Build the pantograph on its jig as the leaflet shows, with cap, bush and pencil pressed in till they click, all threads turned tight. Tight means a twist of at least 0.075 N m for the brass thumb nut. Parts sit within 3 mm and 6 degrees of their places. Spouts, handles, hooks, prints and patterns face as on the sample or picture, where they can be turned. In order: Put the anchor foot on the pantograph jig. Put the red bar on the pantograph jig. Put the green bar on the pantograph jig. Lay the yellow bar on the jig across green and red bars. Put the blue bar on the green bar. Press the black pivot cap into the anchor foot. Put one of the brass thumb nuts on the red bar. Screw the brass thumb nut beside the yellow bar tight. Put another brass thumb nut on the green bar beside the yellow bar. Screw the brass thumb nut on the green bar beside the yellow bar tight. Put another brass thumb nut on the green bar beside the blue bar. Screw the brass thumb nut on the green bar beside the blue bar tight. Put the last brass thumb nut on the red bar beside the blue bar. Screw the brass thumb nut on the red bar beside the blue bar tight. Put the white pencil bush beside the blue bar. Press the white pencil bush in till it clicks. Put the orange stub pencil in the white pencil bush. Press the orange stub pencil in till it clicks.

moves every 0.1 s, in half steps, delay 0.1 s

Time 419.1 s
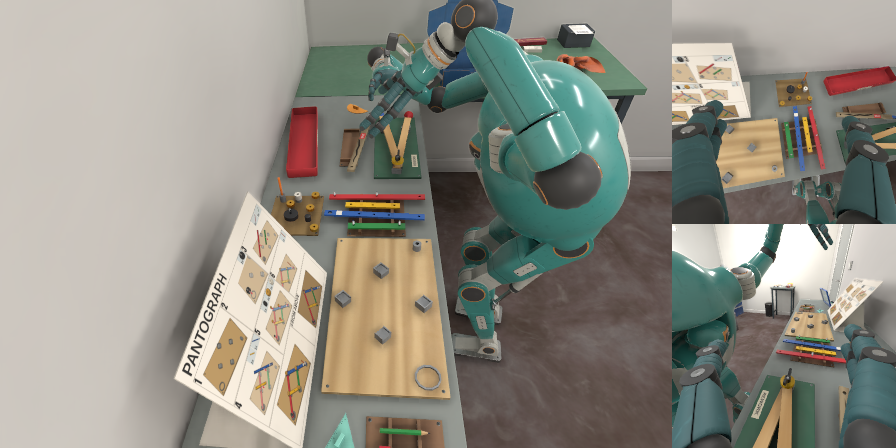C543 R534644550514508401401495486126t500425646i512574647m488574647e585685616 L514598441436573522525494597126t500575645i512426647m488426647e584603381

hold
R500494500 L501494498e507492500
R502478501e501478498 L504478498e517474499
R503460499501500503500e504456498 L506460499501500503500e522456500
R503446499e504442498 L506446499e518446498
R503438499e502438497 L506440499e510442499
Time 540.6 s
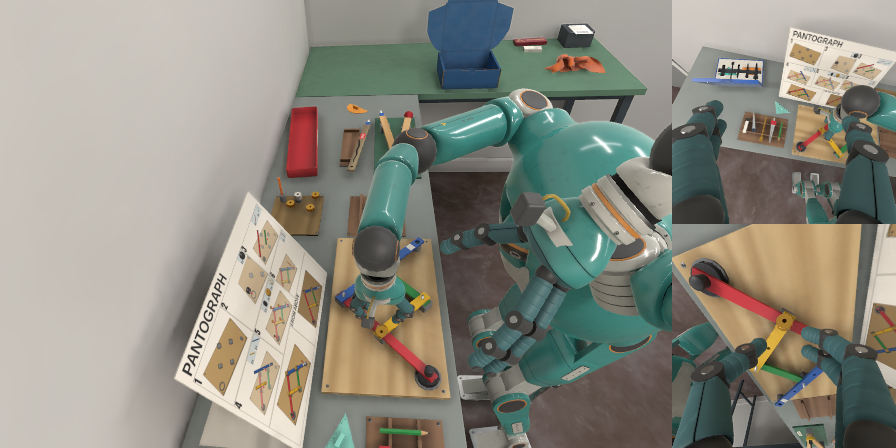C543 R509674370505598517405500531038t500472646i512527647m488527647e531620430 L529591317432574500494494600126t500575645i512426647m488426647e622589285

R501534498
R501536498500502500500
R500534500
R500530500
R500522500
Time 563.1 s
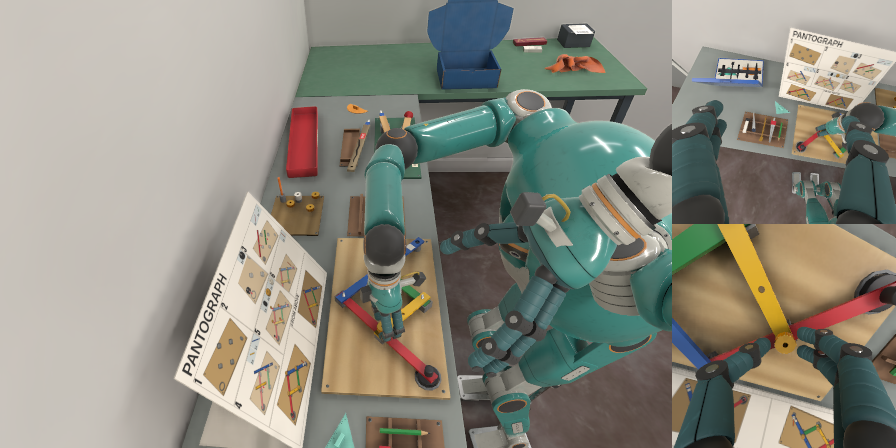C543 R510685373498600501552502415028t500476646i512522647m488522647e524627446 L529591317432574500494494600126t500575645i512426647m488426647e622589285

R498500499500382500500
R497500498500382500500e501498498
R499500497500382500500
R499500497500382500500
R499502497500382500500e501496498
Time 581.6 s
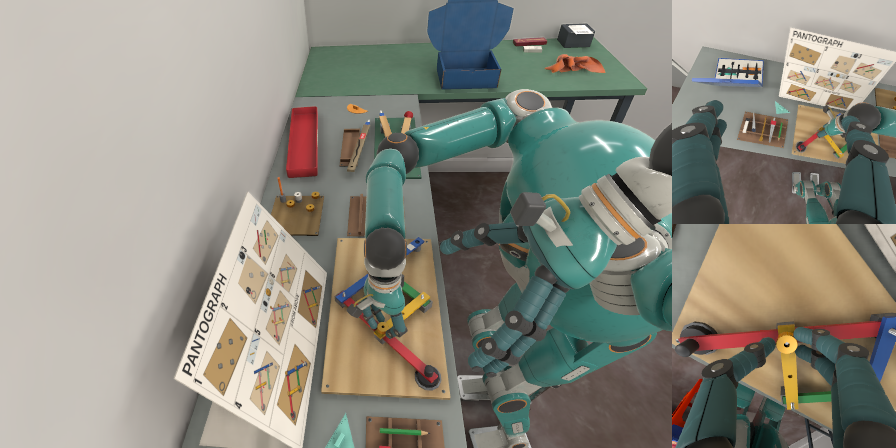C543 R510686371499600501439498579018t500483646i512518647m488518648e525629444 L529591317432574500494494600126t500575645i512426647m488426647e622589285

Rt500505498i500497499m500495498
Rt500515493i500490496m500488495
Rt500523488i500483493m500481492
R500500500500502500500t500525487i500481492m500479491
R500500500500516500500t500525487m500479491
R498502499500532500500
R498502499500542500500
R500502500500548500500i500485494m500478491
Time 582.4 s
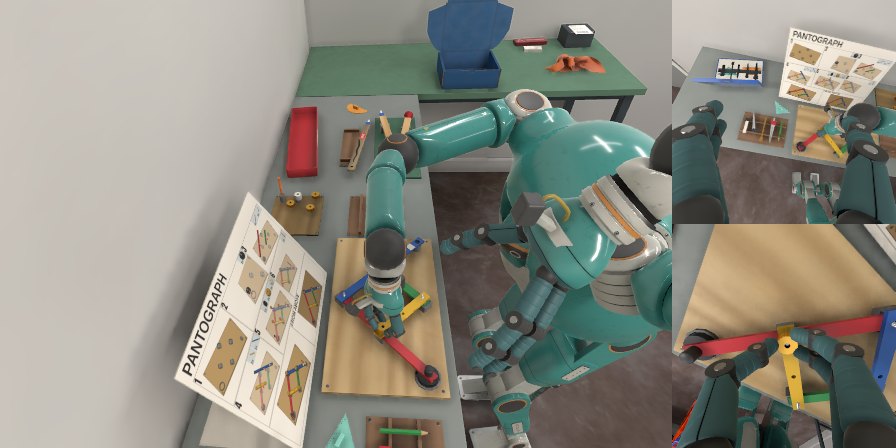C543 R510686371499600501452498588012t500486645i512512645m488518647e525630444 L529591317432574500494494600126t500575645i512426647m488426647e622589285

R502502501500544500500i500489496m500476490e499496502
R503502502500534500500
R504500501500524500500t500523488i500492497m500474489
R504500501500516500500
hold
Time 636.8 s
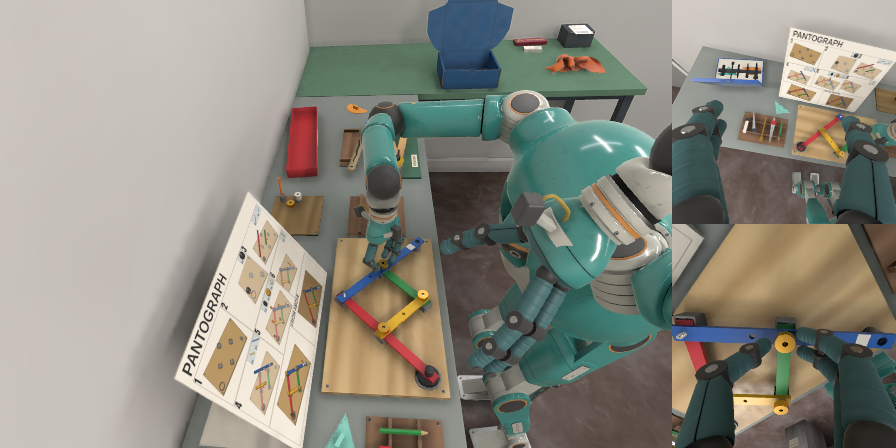C543 R514685416500600501554500584027t500477645i512522646m488522646e523633489 L529591317432574500494494600126t500575645i512426647m488426647e622589285

R501500498500452500500t500504500i500497500m500496500
R500500500500474500500t500505500
R500500500500486500500i500496500m500496500
R500500500500498500500t500505500i500496500m500495500
R500500500500510500500t500505500
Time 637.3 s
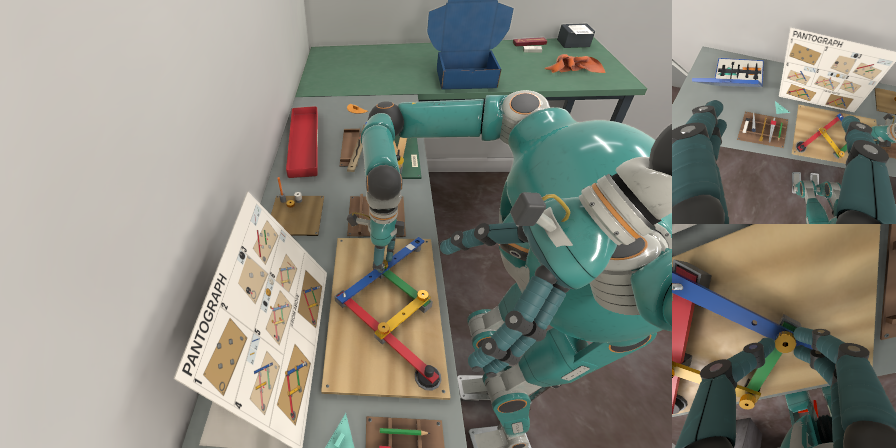C543 R514685416499600501532499595018t500482645i512518646m488518647e523633489 L529591317432574500494494600126t500575645i512426647m488426647e622589285

R500500500500530500500t500499500i500496501m500501500
R499500502500554500500m500501500
R499500502500584500500t500504499i500500499m500497499
R499500502500606500500t500508497i500498498m500494498e499498502
R501500503500616500500t500507498
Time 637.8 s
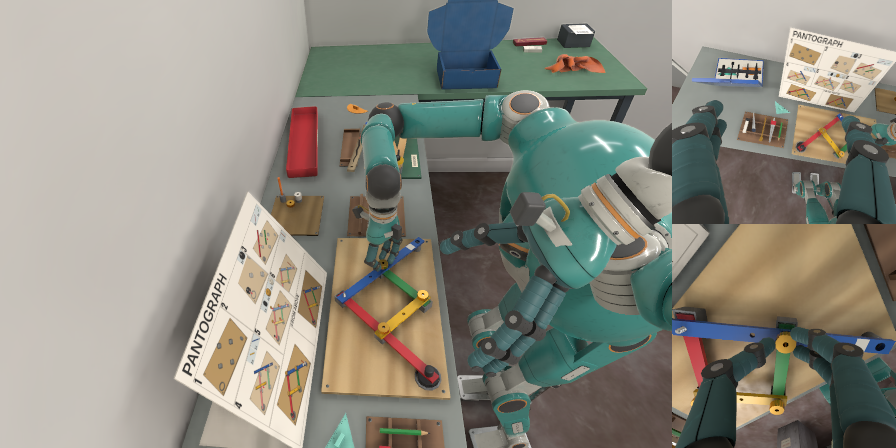C543 R513685416499600501580500560016t500483645i512516646m488517647e523634489 L529591317432574500494494600126t500575645i512426647m488426647e622589285

R501500503500616500500t500506498i500496499m500494498
R501500503500616500500t500507498i500496499m500493498
R501500503501618498500t500508498i500495499
R502500501501618498500t500508497i500495498m500492498
R502500501500618500500t500508497
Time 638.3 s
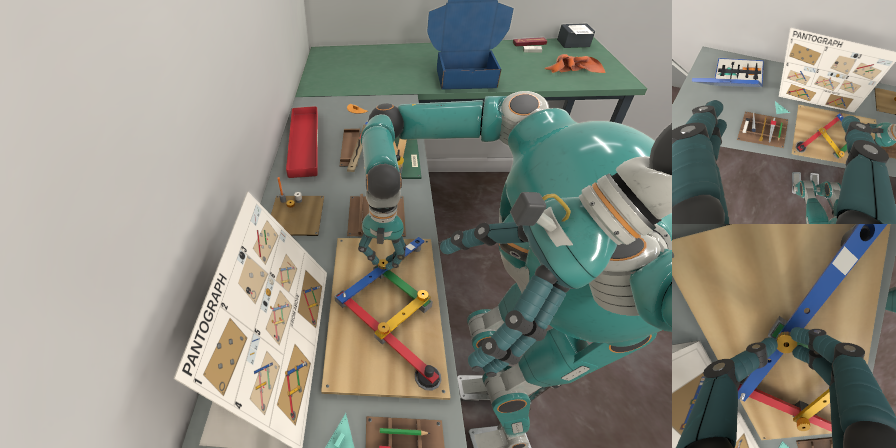C543 R514685417499600501590501457014t500484645i512515646m488517647e523635490 L529591317432574500494494600126t500575645i512426647m488426647e622589285

R502500501500618500500
R502500501500618500500e502500501
R502500501500616500500
R503500499500618500500
R503502499500618500500
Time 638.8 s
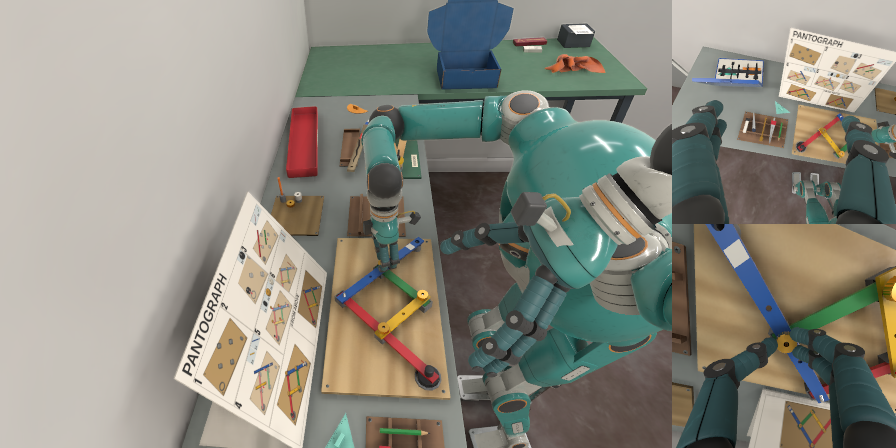C543 R514685417499600501505501400014t500484645i512515645m488517647e523637490 L529591317432574500494494600126t500575645i512426647m488426647e622589285

R503500499500618500500
R501500498500618500500
R501502498500618500500
R501502498500618500500e498492499
R501500498500618500500t500508497i500497499m500492497e496476502
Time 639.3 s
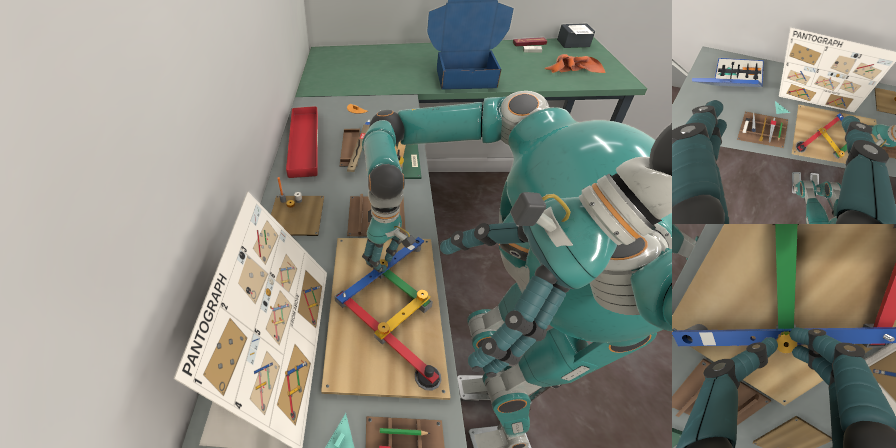C543 R515685416499600501414499450014t500484645i512515645m488517647e523638489 L529591317432574500494494600126t500575645i512426647m488426647e622589285

R499500497500618500500
R499502497498618499500
R499502497498618499500
R499500497500618500500e499502497
R498500499500618500500
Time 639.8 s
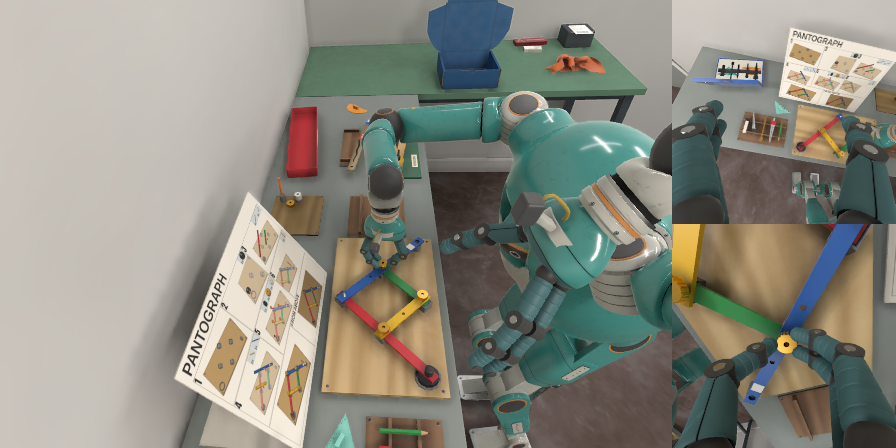C543 R514685416499600501416499554014t500484645i512515646m488517647e523638489 L529591317432574500494494600126t500575645i512426647m488426647e622589285

R498500499500614500500
R498502499500596500500
R500502500500570500500
R500500500500538500500
hold
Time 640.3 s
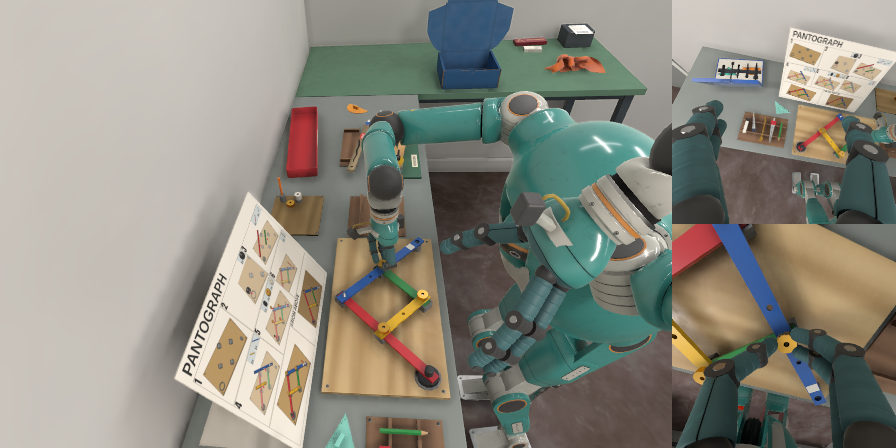C543 R514685415499600501475499597014t500484645i512515646m488517647e523639488 L529591317432574500494494600126t500575645i512426647m488426647e622589285

hold
R500500500500498500500t500506498i500498500m500493498
R500500500500492500500t500502499i500499500m500498499
R502500501500472500500t500499500i500501500m500501500
R502502501500448500500t500498500i500502500m500502500
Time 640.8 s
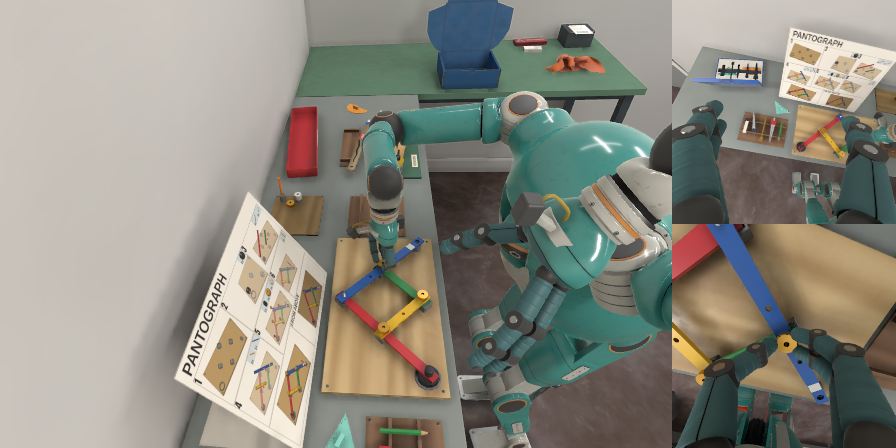C543 R514685415499600501467499594016t500484645i512516646m488517647e523639488 L529591317432574500494494600126t500575645i512426647m488426647e622589285

R502502501500420500500t500497500i500503500m500503500
R502500501500396500500t500496500i500504500m500504500e499486502
R502500501500384500500t500494500i500505500m500504500
R502500501500382500500t500496500m500502500
R502500501500384500500i500502501
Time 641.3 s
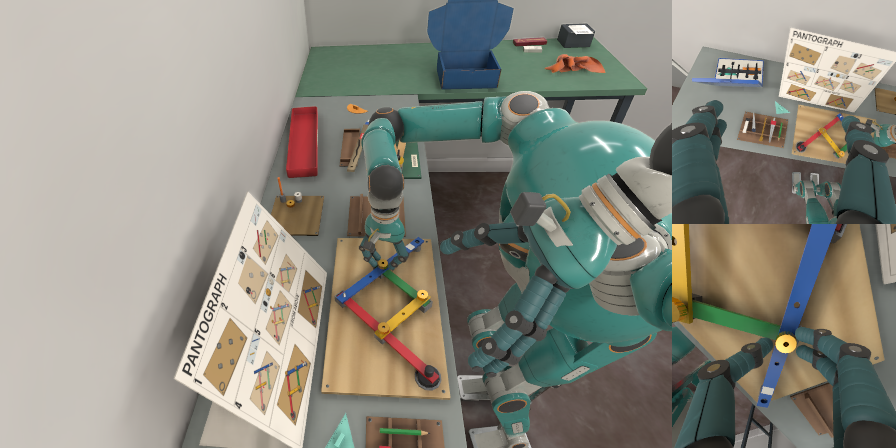C543 R515685416499600501405499530027t500477646i512522646m488522647e523637489 L529591317432574500494494600126t500575645i512426647m488426647e622589285

R501500503500382500500
R501500503500382500500
R501500503500382500500e501488503
R499500502500382500500
R499500502500384500500
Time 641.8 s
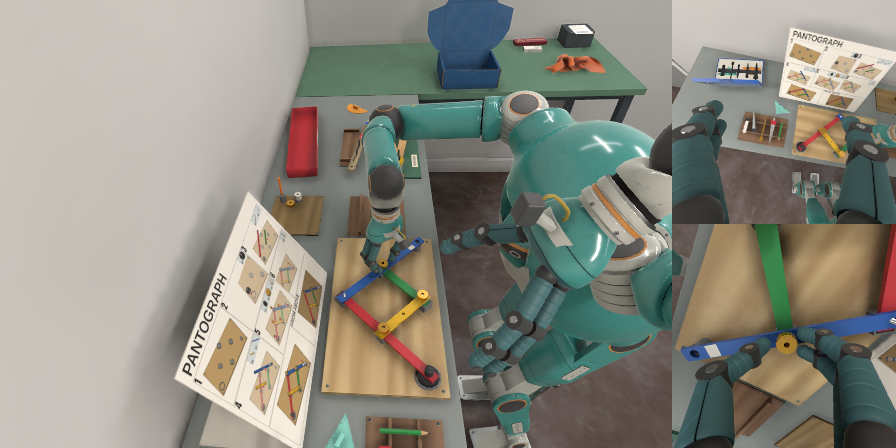C543 R515685416499600501430500429028t500477646i512522647m488522647e523635490 L529591317432574500494494600126t500575645i512426647m488426647e622589285

R499500502500384500500
R497498501500382500500
R497500501500382500500
R497500501500382500500e499490502
R497500501500382500500
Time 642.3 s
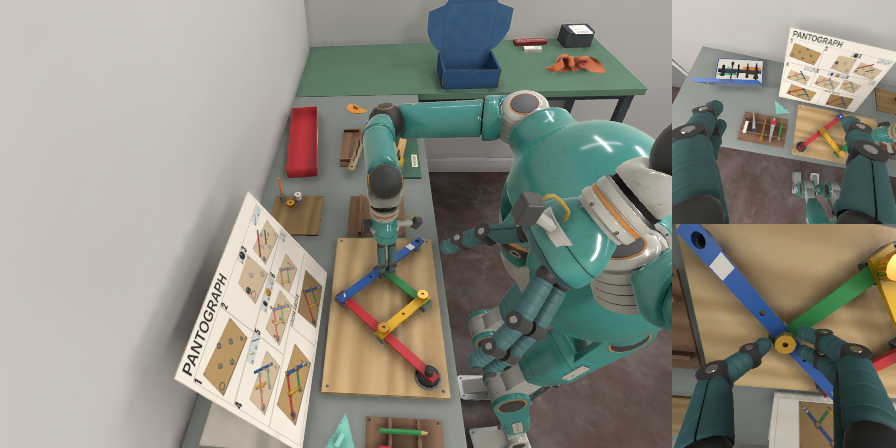C543 R514685417499600501530501405028t500477646i512522647m488522647e523634490 L529591317432574500494494600126t500575645i512426647m488426647e622589285

R497500501500384500500
R498500499500382500500
R499500497500382500500
R499500497500382500500e498490499
R498500496500382500500
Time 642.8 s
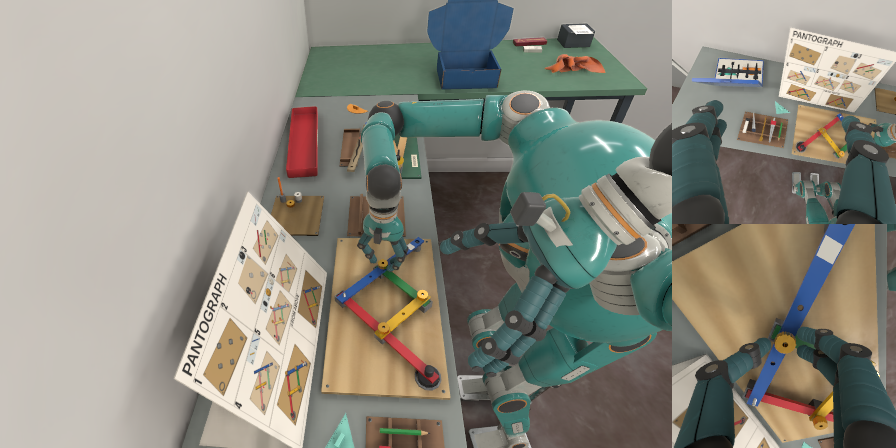C543 R514685416499600501598501482028t500477646i512522647m488522647e523632490 L529591317432574500494494600126t500575645i512426647m488426647e622589285

R499500497500382500500
R501500498500382500500
R501500498500382500500
R501500498500386500500e500492500
R501500498500406500500
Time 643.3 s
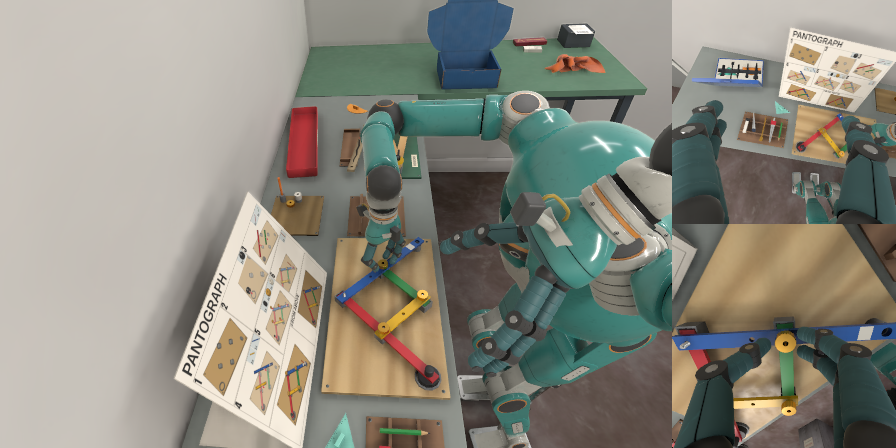C543 R514685416499600501562500579028t500477646i512522647m488522647e522631489 L529591317432574500494494600126t500575645i512426647m488426647e622589285

R501500498498432499500t500504500i500495500m500495500
R501502498498460499500t500505500i500494500
R500500500500482500500t500505500i500494500m500494500
R500500500500496500500t500505500i500494500m500494500
R500500500500508500500t500505500i500494500m500494500
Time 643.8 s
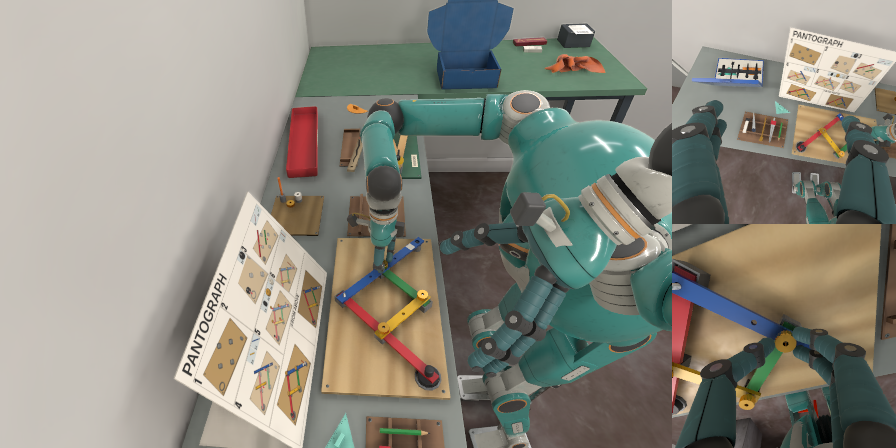C543 R514685416499600501531499595017t500482646i512517647m488516647e522631489 L529591317432574500494494600126t500575645i512426647m488426647e622589285

R500500500500532500500t500501499i500498499m500498499
R499500502500556500500t500504498i500496498m500497498
R499500502500582500500t500508496i500494497m500495497
R499500502500604500500t500509496i500493497m500494497
R499500502500614500500t500509497m500494498e500498500
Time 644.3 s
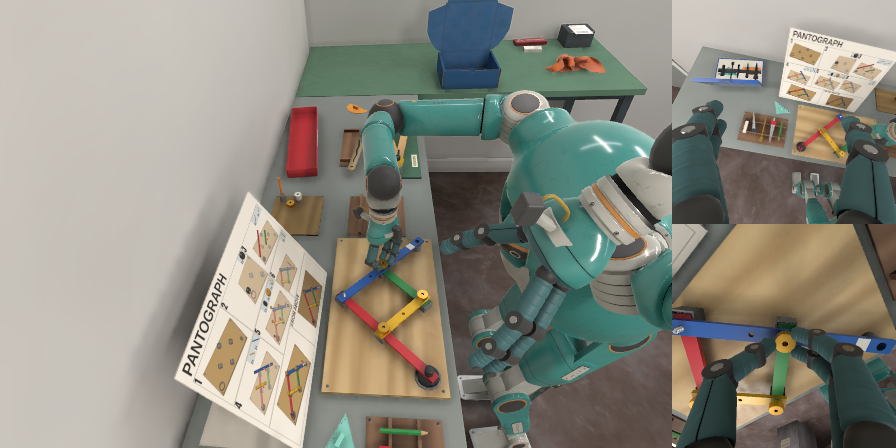C543 R514685416499600501579500561014t500483645i512515647m488515646e523632490 L529591317432574500494494600126t500575645i512426647m488426647e622589285

R499500502500618500500
R501498503500618500500
R501500503500618500500
R501500503500618500500
R502500504501618498500
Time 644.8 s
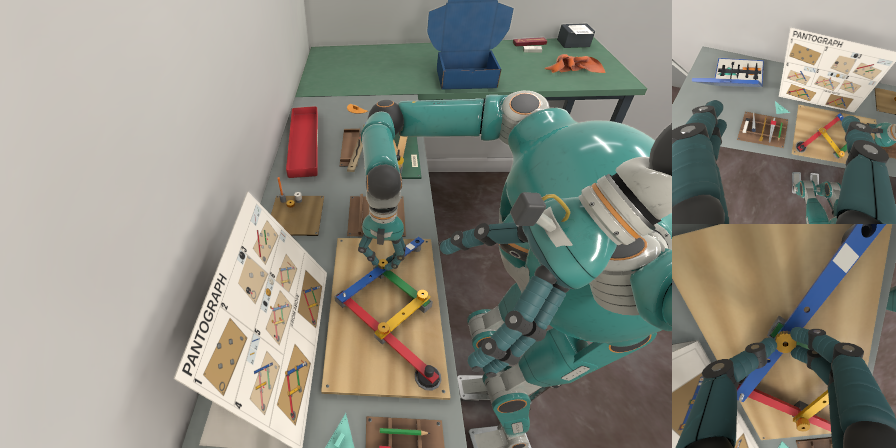C543 R513685416499600500591501458014t500483645i512515647m488515646e523633490 L529591317432574500494494600126t500575645i512426647m488426647e622589285

R503500502501618498500e500500500
R503500502500618500500
R504500501500618500500
R504500501501616498500
R506500499501618498500
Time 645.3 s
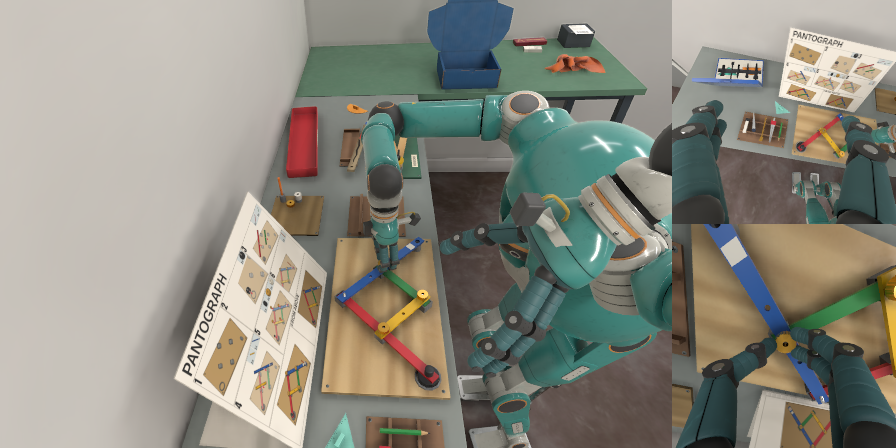C543 R514685417499600501504501400014t500484645i512515647m488515646e523634490 L529591317432574500494494600126t500575645i512426647m488426647e622589285

R506500499500618500500
R504500498500618500500e500502500
R504500498500616500500
R502500497500616500500
R502500497498618499500
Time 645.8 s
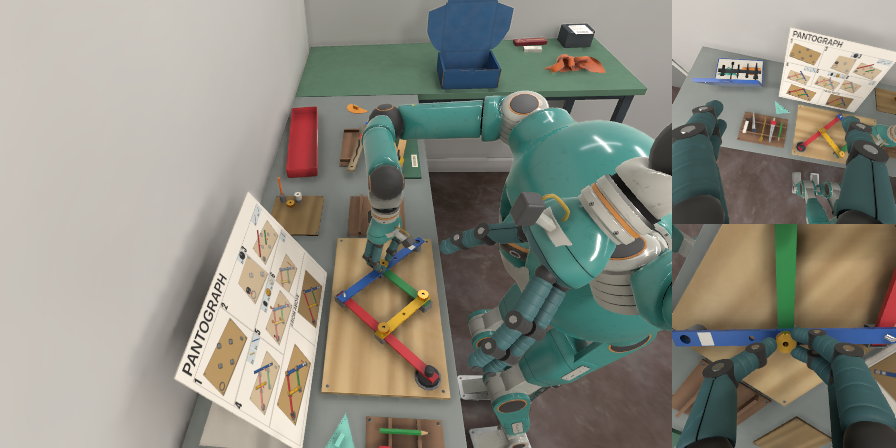C543 R515686416499600501414500450014t500484645i512515647m488515646e523636490 L529591317432574500494494600126t500575645i512426647m488426647e622589285

R501500496498618499500
R501500496500618500500
R499500497500618500500e499502497
R499500497500618500500
R499498497500618500500
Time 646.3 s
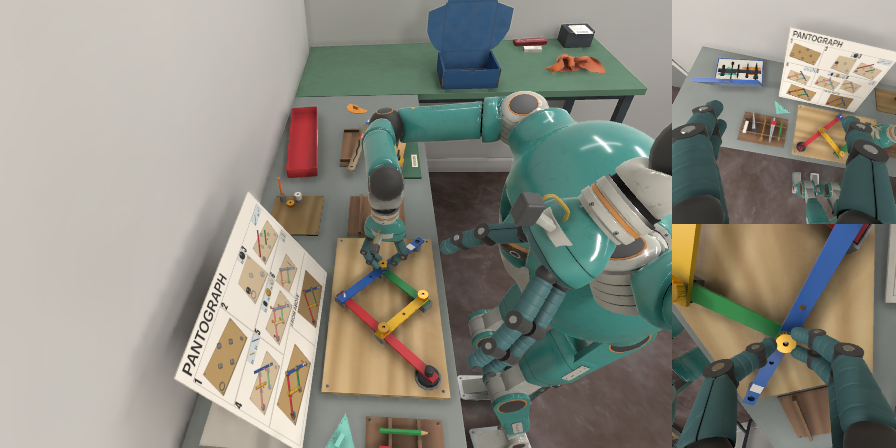C543 R514686416499600501415499553014t500484645i512516647m488515646e523638489 L529591317432574500494494600126t500575645i512426647m488426647e622589285

R498500499500614500500
R498500499500594500500
R498500499500570500500
R498498499500540500500
hold
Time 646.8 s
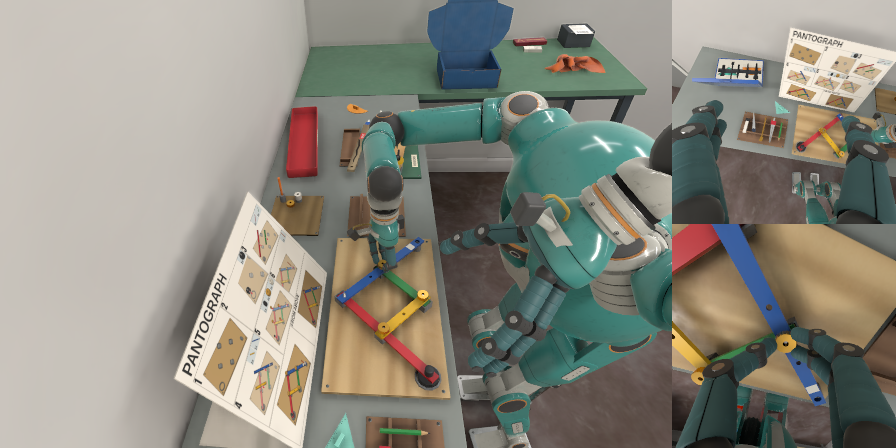C543 R514686415499600501475499597014t500484645i512516647m488515646e523640488 L529591317432574500494494600126t500575645i512426647m488426647e622589285

R500500500
hold
Rt500506498i500494498m500495499
R500500500500498500500t500502499i500498499m500498499
R500500500500492500500t500499500i500501500m500501500
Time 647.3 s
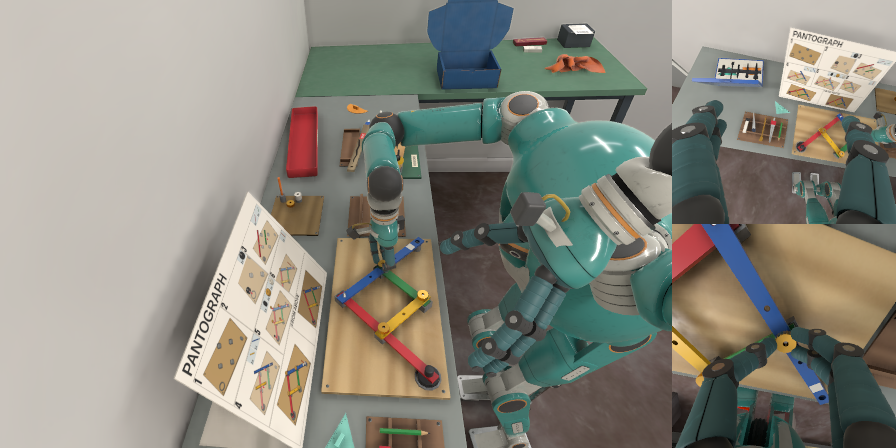C543 R514686415499600501475499597015t500483645i512516647m488515647e523640488 L529591317432574500494494600126t500575645i512426647m488426647e622589285

R500500500500474500500t500498500i500502500m500502500
R500500500500450500500t500497500i500503500m500503500
R502500501500420500500t500496500i500504500m500504500e499488502
R502500501500396500500t500496500i500504500m500506500
R502498501500386500500
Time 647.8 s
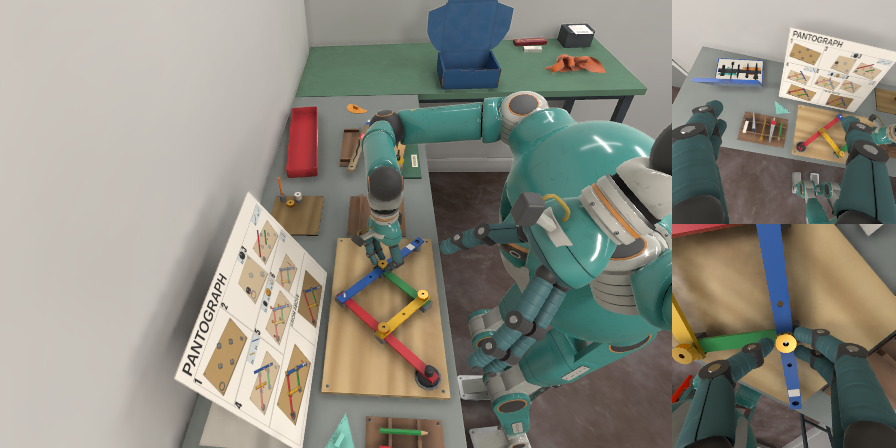C543 R514686415499600501427499568024t500479645i512520647m488520647e523638489 L529591317432574500494494600126t500575645i512426647m488426647e622589285

R502500501500382500500m500502500
R502500501500382500500t500499500
R501500503500382500500e499488504
R501500503500382500500
R501500503500382500500
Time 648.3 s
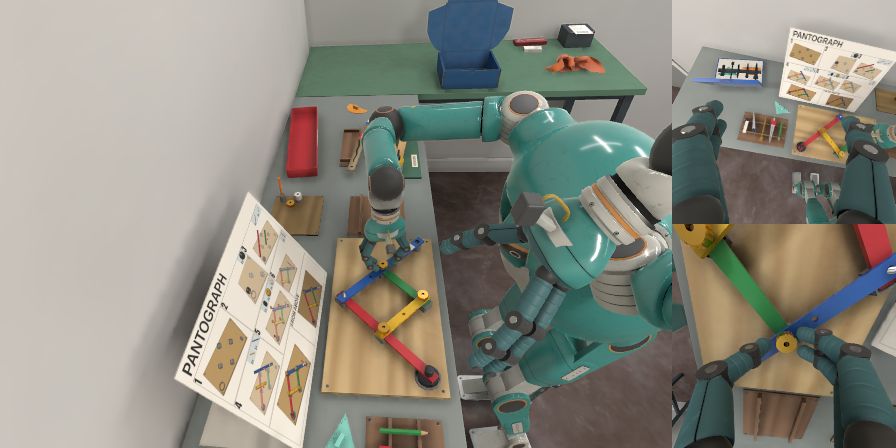C543 R515686416499600501406499466028t500477645i512522647m488522647e523636489 L529591317432574500494494600126t500575645i512426647m488426647e622589285

R499500502500382500500
R499500502500384500500
R499500502500382500500e499490504
R499500502500382500500
R496500502500382500500
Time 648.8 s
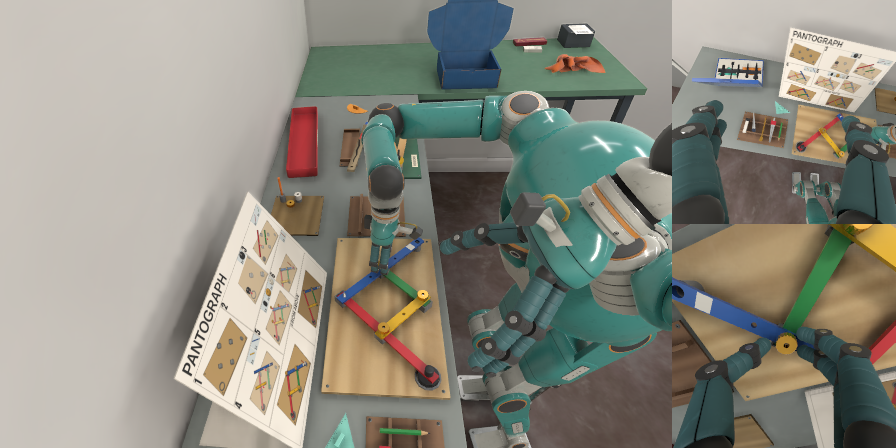C543 R514686416499600501486501401028t500477645i512522647m488522647e523634490 L529591317432574500494494600126t500575645i512426647m488426647e622589285

R497500501500384500500
R498500499500382500500
R498500499500382500500e499490497
R498500499500384500500
R498500499500384500500
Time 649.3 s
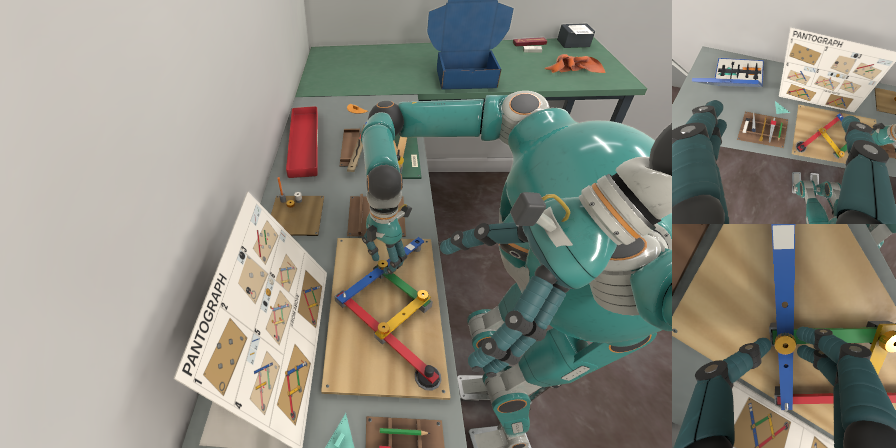C543 R514685416499600500581501442028t500477645i512522647m488522647e523633490 L529591317432574500494494600126t500575645i512426647m488426647e622589285

R498500499500382500500
R499500497500380500500
R499500497500382500500e498490496
R499500497500382500500
R499500497499382502500
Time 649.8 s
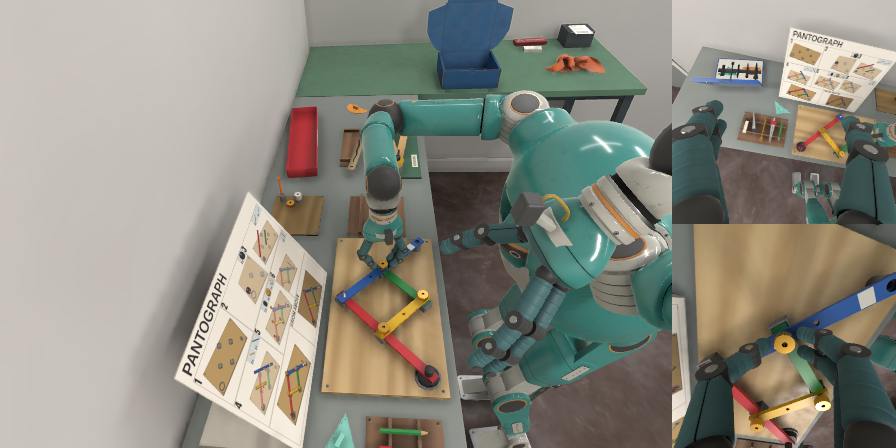C543 R513686416500600501589500545028t500477645i512522647m488522647e522632490 L529591317432574500494494600126t500575645i512426647m488426647e622589285

R502500497499386502500
R501500498500408500500
R501500498500432500500t500504500i500495500m500496500
R500500500500460500500t500505500m500495500
R500500500500482500500t500505500i500494500m500495500
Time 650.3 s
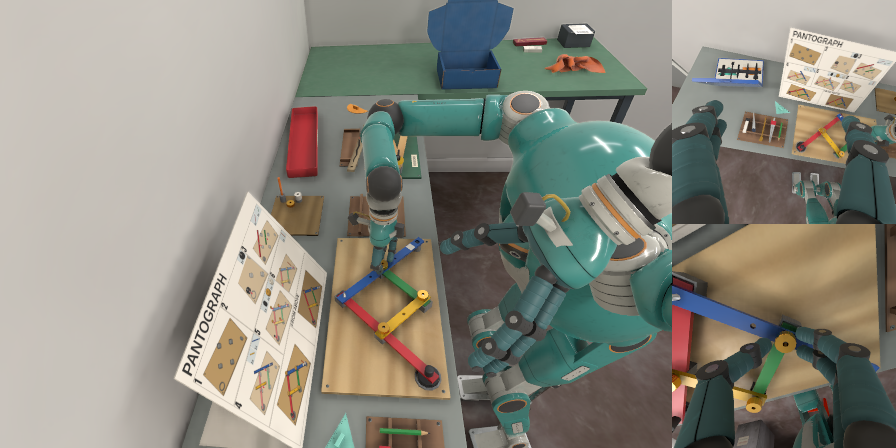C543 R514686415499600501535500594022t500480645i512519647m488520647e522632489 L529591317432574500494494600126t500575645i512426647m488426647e622589285

R500500500500498500500t500505500i500494500m500495500
R500500500500510500500t500505500i500494500m500495500
R500500500500526500500t500501499i500498499m500498499
R500500500500546500500t500504498i500496498m500496498e501494503
R499500502500578500500t500508496i500494497m500494497
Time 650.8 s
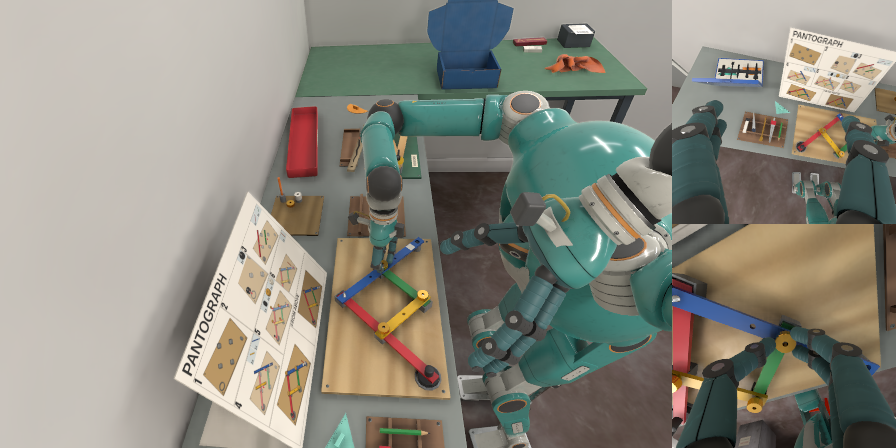C543 R514686416499600501550500587016t500482645i512515647m488516647e522631489 L529591317432574500494494600126t500575645i512426647m488426647e622589285

R499500502500604500500t500509497
R499500502500614500500i500494498m500494498
R499500502500618500500
R501500503500618500500
R502500504500618500500
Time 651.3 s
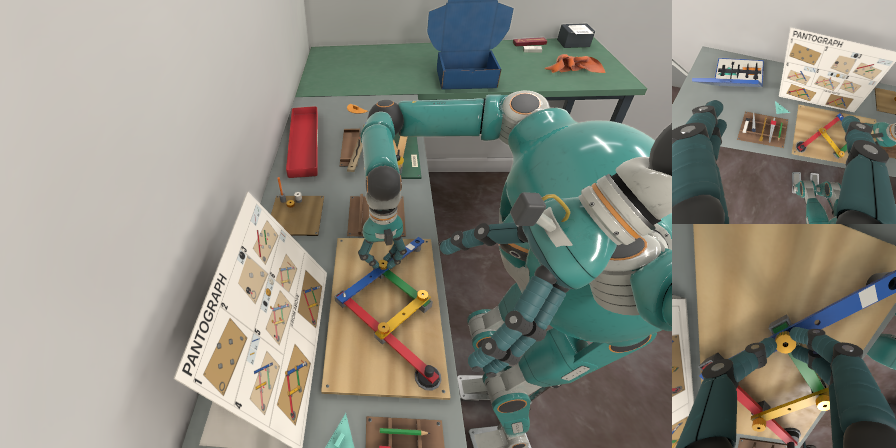C543 R513686416499600501600501502014t500483645i512515646m488516646e523633490 L529591317432574500494494600126t500575645i512426647m488426647e622589285

R502498504500618500500e501498503
R501500503500618500500
R502500501500618500500
R503500502501618498500
R504500501501618498500
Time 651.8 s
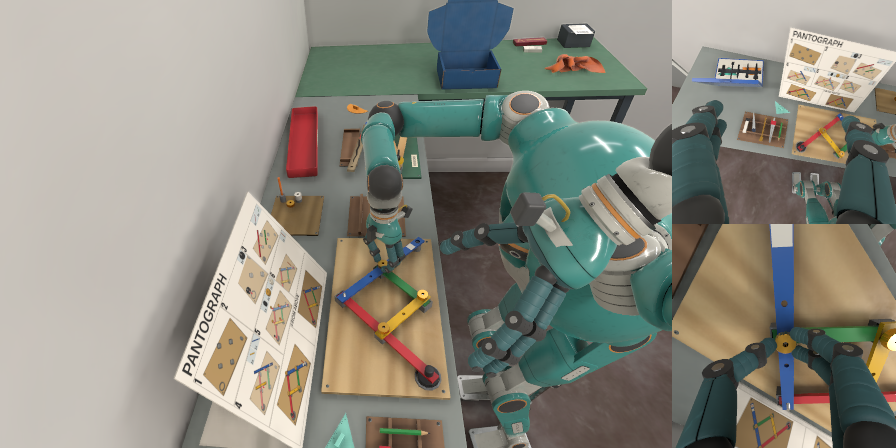C543 R514686417499600501548501412014t500483645i512515647m488516646e523634490 L529591317432574500494494600126t500575645i512426647m488426647e622589285

R503500499500618500500e500500500
R503500499500618500500
R503500499500618500500
R503500499500618500500
R503500499500618500500
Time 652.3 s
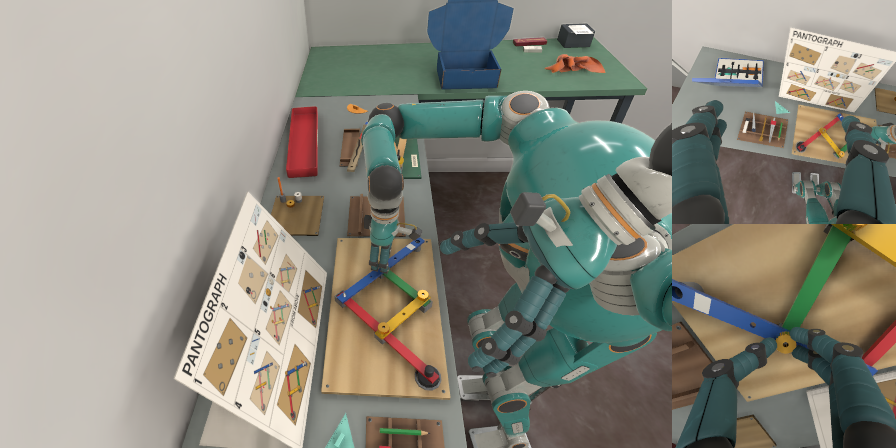C543 R514686416499600501444500417014t500484645i512515647m488516646e523635490 L529591317432574500494494600126t500575645i512426647m488426647e622589285

R502500497500618500500
R502500497500618500500
R499500497500616500500e499502497
R499500497500616500500
R499500497500618500500
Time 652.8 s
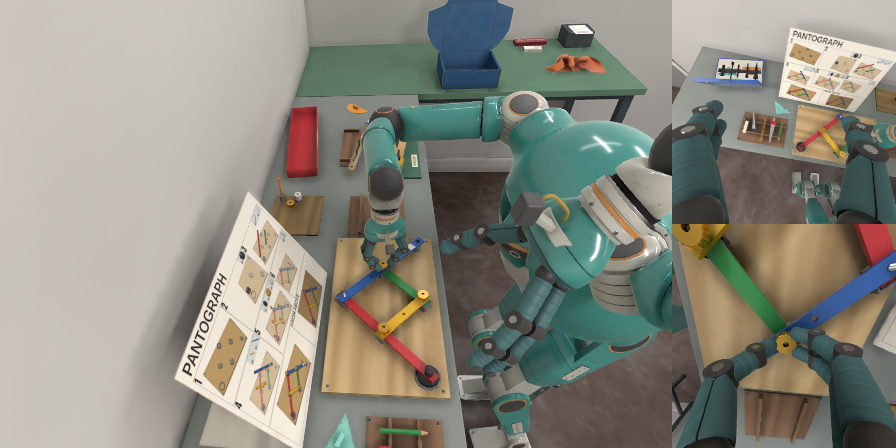C543 R515686416499600501401499511014t500484645i512515647m488516646e523637489 L529591317432574500494494600126t500575645i512426647m488426647e622589285

R499500497500614500500
R498500499500590500500
R500500500500562500500
R500500500500534500500
hold
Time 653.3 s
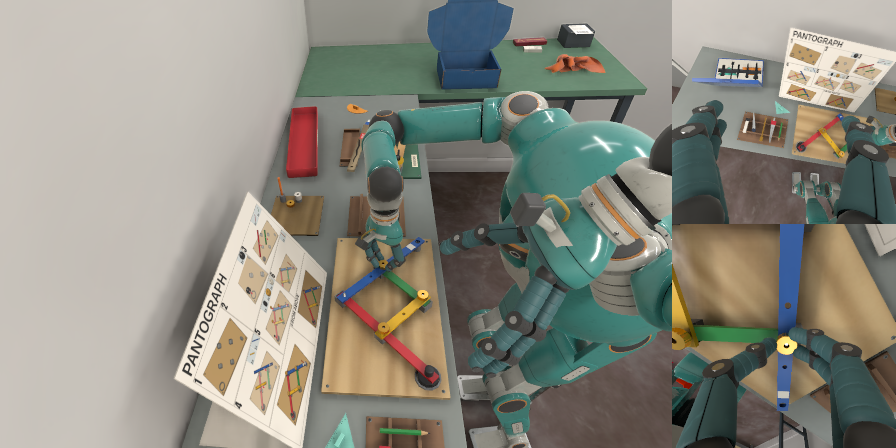C543 R514686415499600501432499573014t500484645i512513646m488518647e523639488 L529591317432574500494494600126t500575645i512426647m488426647e622589285

Ri500497498m500491497
hold
Rt500506498i500498499m500493498
Rt500502499i500499500m500498499
Rt500499500i500501500m500501500
Rt500498500i500502500m500502500
Rt500497500i500503500m500503500
hold
Ri500502500m500501500
Rm500499500
Rt500504501i500501501m500495500
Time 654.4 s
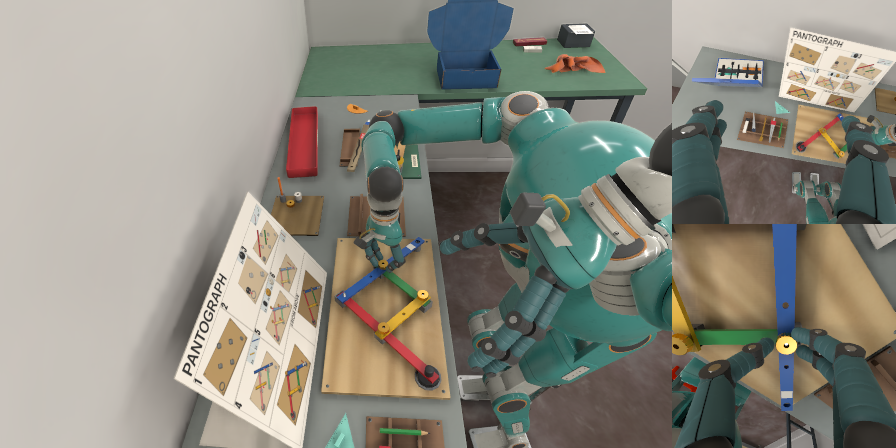C543 R514686415499600501433499574022t500480645i512517646m488521647e523639488 L529591317432574500494494600126t500575645i512426647m488426647e622589285

Rm500495500
Rt500505500m500494500
Rt500502499i500499499m500499499
Rt500510496i500491497m500492497
Rt500519491i500484494m500485494
R500500500500502500500t500526487i500480492m500480492
R500500500500516500500
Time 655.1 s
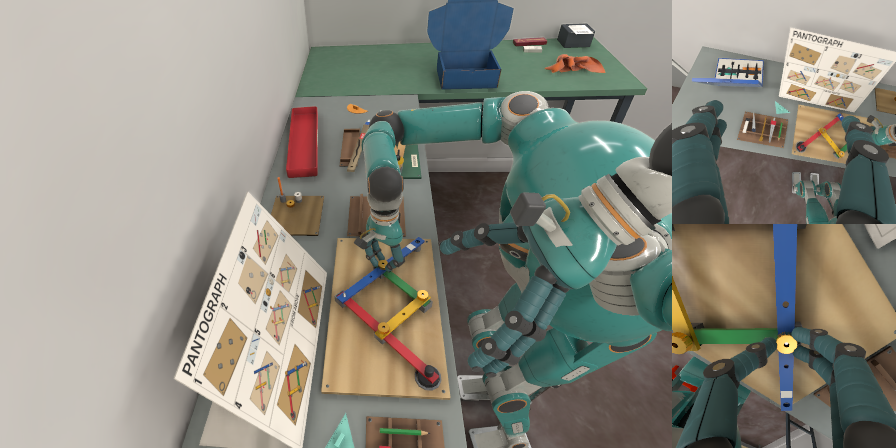C543 R514686415499600501433499574015t500484645i512516646m488517646e523639488 L529591317432574500494494600126t500575645i512426647m488426647e622589285

R500502500500532500500
R500502500500542500500m500480492
R500502500500546500500e500498500
R502500501500542500500
R502500501500536500500i500486494m500478491
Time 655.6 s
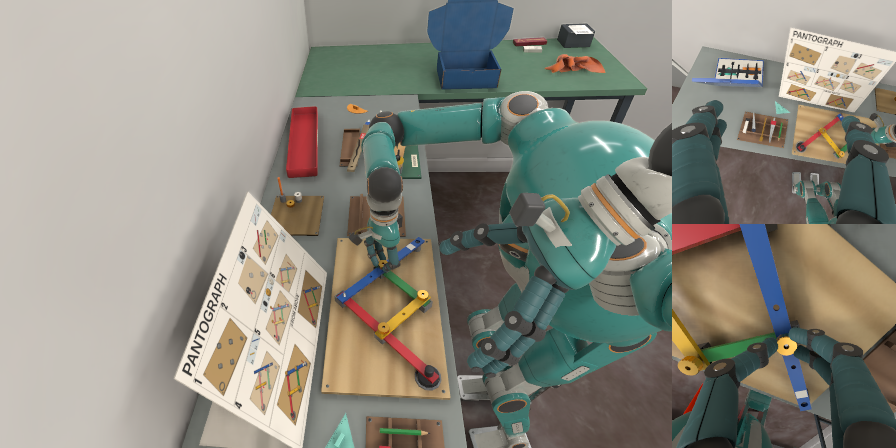C543 R514686415499600501460499592013t500485645i512513645m488518647e523639488 L529591317432574500494494600126t500575645i512426647m488426647e622589285

R502500501500526500500
R502500501500514500500
R502500501500506500500
hold
hold
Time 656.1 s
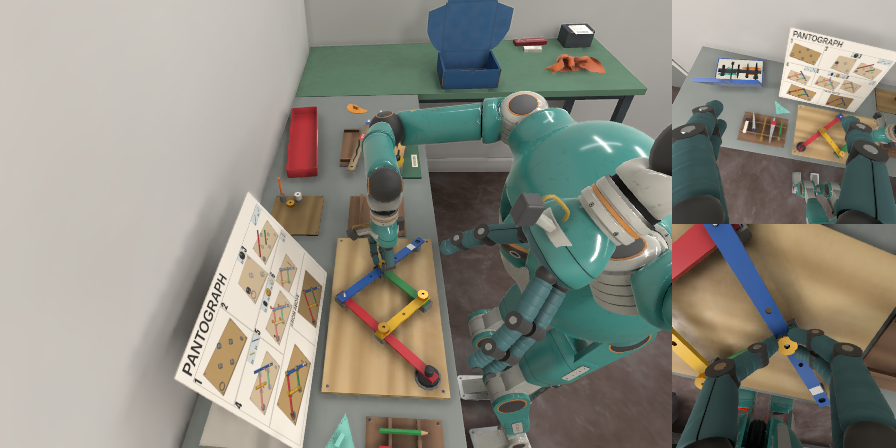C543 R514686415499600501475499597013t500485645i512513646m488518647e523639488 L529591317432574500494494600126t500575645i512426647m488426647e622589285

Rt500512495i500493497m500488496
Rt500501500i500499500m500499500
Rt500499500i500502500m500501500
Rt500498500i500503500m500502500
Rt500497500i500503500m500503500
Rt500494500i500505500m500505500
Rt500494500i500506501m500503500
Rt500496500m500501500
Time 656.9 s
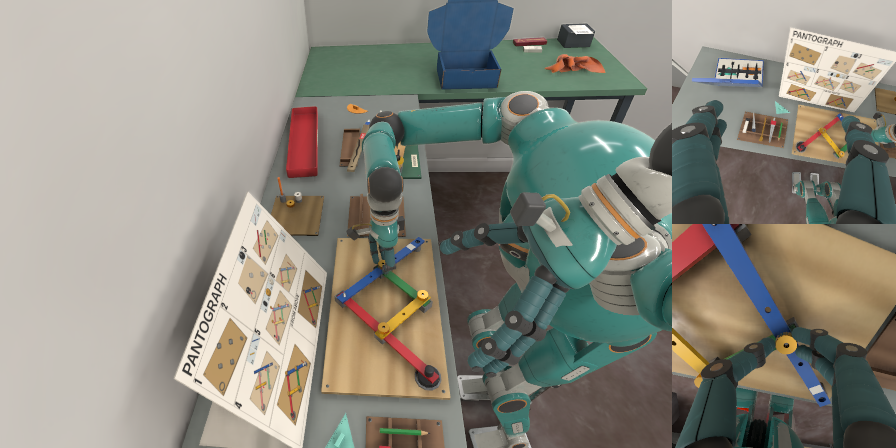C543 R514686415499600501475499597024t500479646i512519646m488522647e523640488 L529591317432574500494494600126t500575645i512426647m488426647e622589285

hold
Ri500501500
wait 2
R500492500t500499500i500501500
R499480502
R494460506500494500500e497468505
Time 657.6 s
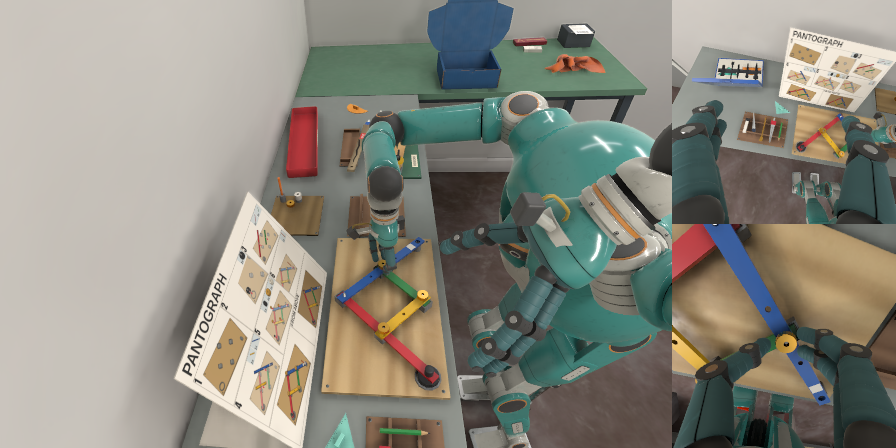C543 R514684415499600501475499597029t500476646i512523647m488523647e523639488 L529591317432574500494494600126t500575645i512426647m488426647e622589285

R487448516500482500500e497444515
R469456537500456500500e504450534
R450474558500432500500e511472548
R438490572498418499500
R435498577498410499500
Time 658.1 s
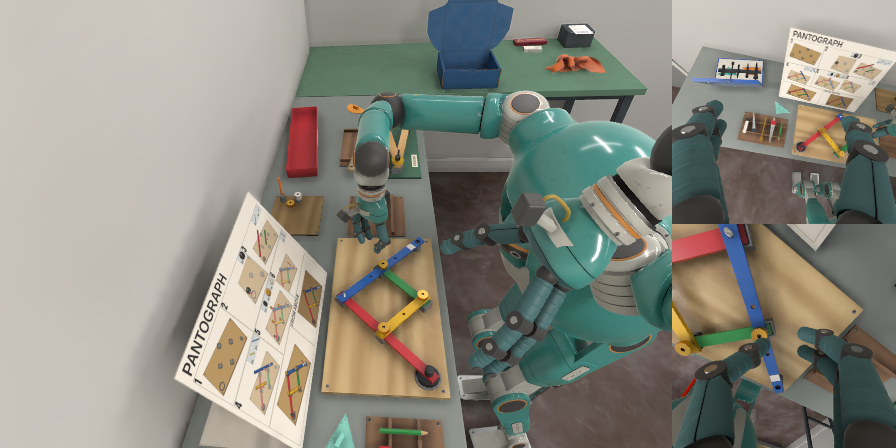C543 R504675427499600500435499576030t500476646i512523647m488523647e525629498 L529591317432574501494494600126t500575645i512426647m488426647e622589285

R431500579499406502500
R430500578499406502500
R431500579499406502500
R432500578501406503500e515490529
R432500578501406503500e512488522
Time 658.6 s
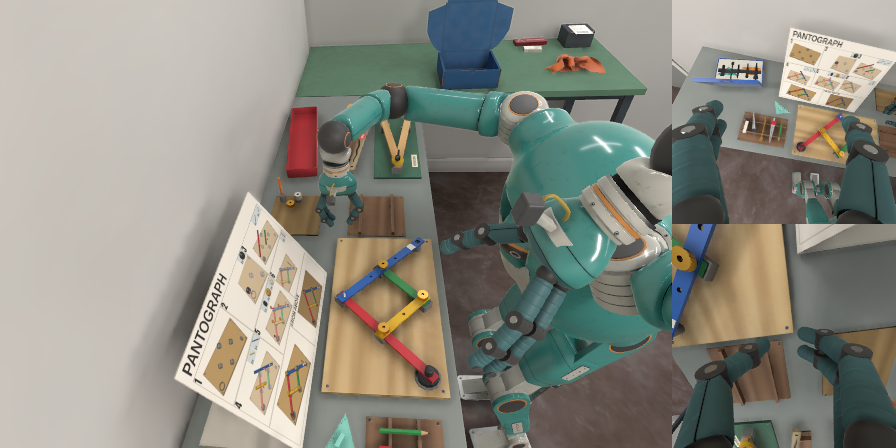C543 R486675449500600499400500500030t500476646i512523647m488523647e530629509 L529591317432574500494494600126t500575645i512426647m488426647e622589285

R433500576501406503500e507490514
R433502576500408500500
R433500576499410502500
R435502574501410503500
R435502574501410503500
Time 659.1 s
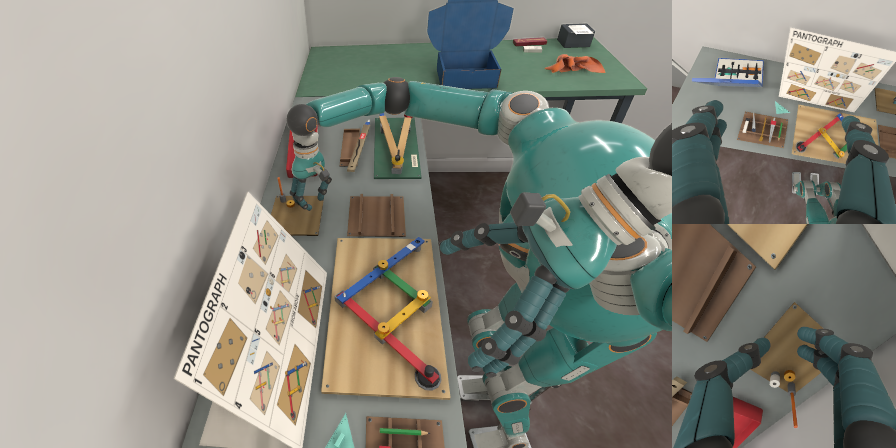C543 R468675470500600499433500426030t500476646i512523647m488523647e530627510 L529591317432574500494494600126t500575645i512426647m488426647e622589285

R438506569501412503500
R439508568501416503500
R447518559501426503500
R457524548501442503500
R473522530501462503500
